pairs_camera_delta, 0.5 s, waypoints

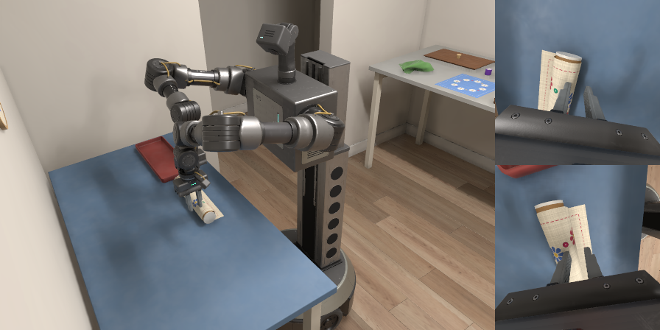R -206 63 1513, 6 84 54, 85 -32 41, 26. L -185 142 1390, 7 84 54, -85 33 -41, 26. Base. Camera 923, -7 -84 -54

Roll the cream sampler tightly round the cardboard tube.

R: position x=+25 y=-21 z=+5 rotation rx=+1.6 ry=+1.2 rz=-2.0 grip=-1 | L: position x=+42 y=-14 z=+22 rotation rx=+0.0 ry=-0.1 rz=+0.1 | base forward=+0 left=+0 turn_left=-0.1
